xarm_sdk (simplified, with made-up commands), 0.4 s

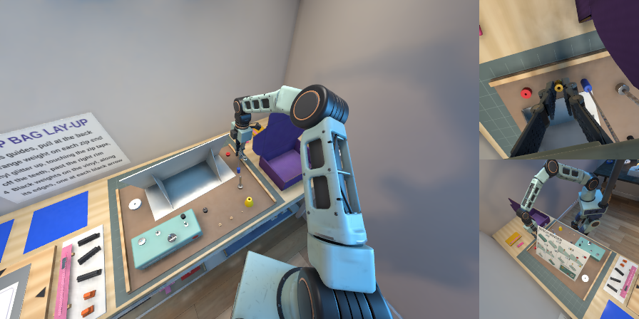R 548 331 903, -6 6 -100, -67 -74 0, 15. Base. Camera -5 158 1525, 63 19 -75, 29 -96 0
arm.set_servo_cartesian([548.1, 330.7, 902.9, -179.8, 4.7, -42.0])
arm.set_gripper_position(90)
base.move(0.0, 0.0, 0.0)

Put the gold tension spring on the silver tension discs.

arm.set_servo_cartesian([547.3, 330.1, 1006.1, -179.9, 4.8, -42.0])
arm.set_gripper_position(46)
